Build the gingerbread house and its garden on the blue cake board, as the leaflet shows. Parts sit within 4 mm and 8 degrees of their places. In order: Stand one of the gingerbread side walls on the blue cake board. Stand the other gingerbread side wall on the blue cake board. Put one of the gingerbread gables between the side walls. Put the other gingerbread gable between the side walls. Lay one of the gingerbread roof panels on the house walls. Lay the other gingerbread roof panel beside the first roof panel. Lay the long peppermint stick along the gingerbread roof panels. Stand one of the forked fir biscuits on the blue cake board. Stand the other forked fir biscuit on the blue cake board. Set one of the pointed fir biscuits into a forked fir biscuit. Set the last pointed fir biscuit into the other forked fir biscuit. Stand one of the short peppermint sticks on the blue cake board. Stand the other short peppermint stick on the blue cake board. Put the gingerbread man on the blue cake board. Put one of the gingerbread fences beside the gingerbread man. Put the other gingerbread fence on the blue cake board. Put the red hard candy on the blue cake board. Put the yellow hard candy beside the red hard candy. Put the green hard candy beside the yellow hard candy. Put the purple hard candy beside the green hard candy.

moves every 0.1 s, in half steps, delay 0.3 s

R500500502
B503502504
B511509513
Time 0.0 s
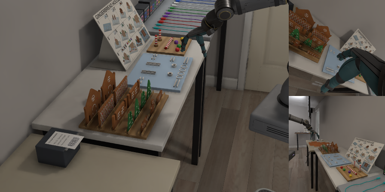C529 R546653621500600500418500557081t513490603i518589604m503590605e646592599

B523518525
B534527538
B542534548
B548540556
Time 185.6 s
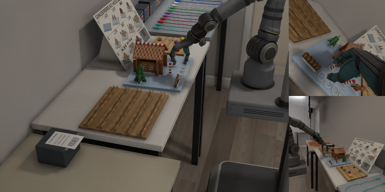C529 R536685670498600501401498517032t513517605i518562606m503562606e633604670

R516494636500490498500e522538577
R503494638500490498500e507540578
R495496639502490498500e493540576
R487498640502492500500e483544578
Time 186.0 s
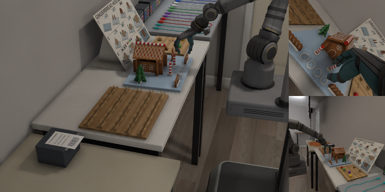C529 R542683693499600500401499511032t513517605i518562606m503562606e641610682

R482504635502492500500
R481510625500492500500
R482516610
R484526595502494498500
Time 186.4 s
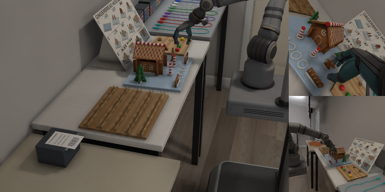C529 R541683717499600500400499505032t513517605i518562606m503562606e641617696

R487536581
R490552563502496500500
R492562545500498500500
R494556525500498500500
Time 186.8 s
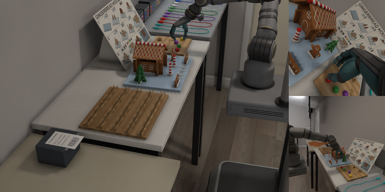C529 R538686737500600499400500500032t513517605i518562606m503562606e636626708

R496542512
R498522502
hold
hold
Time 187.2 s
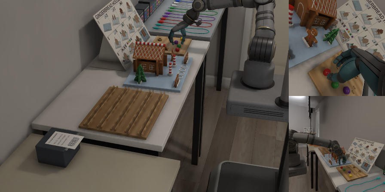C529 R537696744500600499400500498032t513517605i518562606m503562606e633633715

hold
R500504500
R500512502t500503500i500498500m500499500
R500522502t500502500m500497500
R500528500t500505500i500496500m500496500
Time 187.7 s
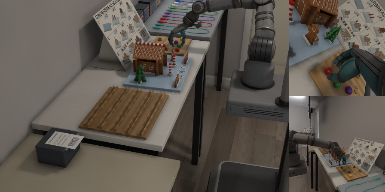C529 R537698744500600500400500498032t513517605i518562606m503562606e632634715

R500528500t500507500i500493500m500494500
R500522500m500494500
R500512500t500506500i500493500m500494500
Rt500501499i500497499m500494499
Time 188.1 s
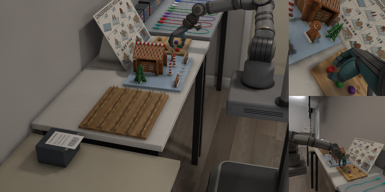C529 R537702745500600500400500498026t513520605i518559606m503559606e632636716

Rt500503499i499497499m500499499
Rt501507498i499496499m500499499
Rt501509498
R498498500i500495499
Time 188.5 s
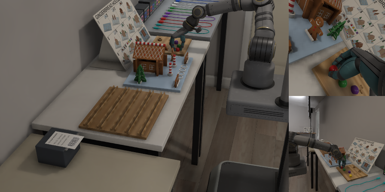C529 R537704744500600500400500498017t513523605i518553606m503553606e632636717

R498490500m500498499
R499478496
R504462478502498500500
R510450453502496500500
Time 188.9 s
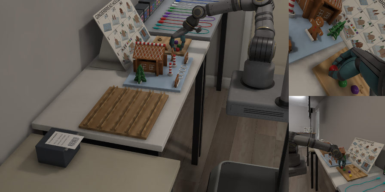C529 R537704745500600500400500498016t513525605i518553606m503554605e632636717

R517442420500494500500
R523440398498490500500
R525440385498488500500
R526440381498488500500
